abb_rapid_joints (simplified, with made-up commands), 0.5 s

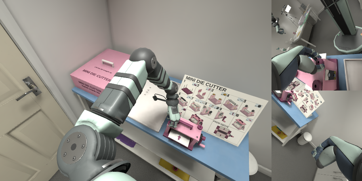R joints 148 23 -52 120 -48 -6 -61, 393 -412 243, -1 0 -100, 94 35 -1, 0, tips 18 37 68, 15 38 104, 5 37 62, -9 34 56. L joints 111 27 6 80 -20 -54 -121, 469 248 122, 1 -1 -100, 41 91 0, 18, tips 14 -24 104, 20 -54 106, 5 -56 105, -9 -34 52. Torso joints 841. Base. Head 54 46. Camera 102 65 756, 40 57 -72, 81 -58 0
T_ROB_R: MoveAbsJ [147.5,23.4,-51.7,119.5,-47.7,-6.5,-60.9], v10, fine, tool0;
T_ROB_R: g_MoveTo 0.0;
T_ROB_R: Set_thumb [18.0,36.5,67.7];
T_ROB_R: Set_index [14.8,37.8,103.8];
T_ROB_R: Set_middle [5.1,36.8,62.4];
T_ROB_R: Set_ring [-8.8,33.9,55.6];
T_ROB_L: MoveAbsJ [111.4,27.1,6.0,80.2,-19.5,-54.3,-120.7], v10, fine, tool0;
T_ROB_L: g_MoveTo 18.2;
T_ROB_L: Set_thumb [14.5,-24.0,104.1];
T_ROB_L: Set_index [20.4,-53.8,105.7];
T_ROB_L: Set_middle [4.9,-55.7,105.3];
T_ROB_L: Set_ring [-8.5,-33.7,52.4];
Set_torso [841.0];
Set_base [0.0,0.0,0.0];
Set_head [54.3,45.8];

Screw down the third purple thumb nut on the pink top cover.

T_ROB_R: MoveAbsJ [147.7,23.3,-51.8,119.8,-47.8,-6.5,-61.1], v10, fine, tool0;
T_ROB_R: Set_thumb [18.6,36.7,67.2];
T_ROB_R: Set_index [14.2,39.1,104.1];
T_ROB_R: Set_middle [5.1,36.8,62.2];
T_ROB_R: Set_ring [-8.8,33.9,55.5];
T_ROB_L: MoveAbsJ [106.4,11.7,-3.0,67.7,-28.9,-72.2,-141.6], v150, fine, tool0;
T_ROB_L: g_MoveTo 21.2;
T_ROB_L: Set_thumb [14.5,-22.4,104.3];
T_ROB_L: Set_index [20.8,-55.8,106.1];
T_ROB_L: Set_middle [5.3,-56.7,105.3];
T_ROB_L: Set_ring [-8.6,-33.7,53.4];
Set_head [54.2,45.8];
